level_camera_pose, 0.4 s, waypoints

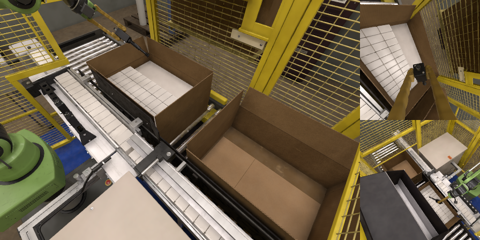R -263 355 752, 54 76 37, 62 -65 44, 29. Camera 1515, 0 79 61, 100 0 0
R434589438554576537562435544029

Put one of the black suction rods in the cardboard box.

R468595423566574515558438552000
